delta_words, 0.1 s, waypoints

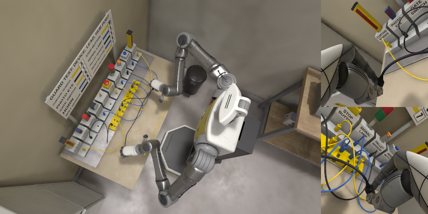R 94 1412 648, 3 96 26, -80 -14 58, 1, tips 17 39 133, 18 64 134, 7 49 68, -11 46 60. L -104 1415 144, -26 94 -23, 96 27 0, 1, tips 17 -40 134, 17 -64 135, 7 -49 68, -11 -47 60. Base. Camera 1580, 10 94 33, 99 -10 0

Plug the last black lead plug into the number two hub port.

R left 33 up 7 near 12 tipnear 5 cw 2 tipleft 4 close 1t503527487i505473487m500499501r500500500 L left 7 up 9 away 28 tipaway 6 ccw 4 tipleft 1 close 1t504468485i506530485m500501501r500501500 B500499500
